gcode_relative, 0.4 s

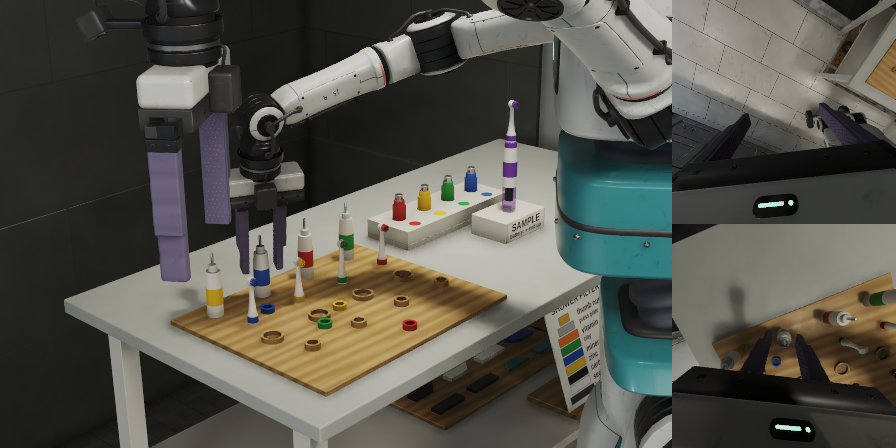R 590 -276 67, 7 -16 -98, -90 -44 0, 44. L 471 422 392, 0 0 -100, 0 -100 0, 128. Base. Camera 178 1340 769, 16 -92 -36, -99 -17 -2

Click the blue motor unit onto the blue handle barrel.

T1 G91 G1 X0.0 Y-0.7 Z-18.9 A0.2 B0.2 C-0.1 S43.7
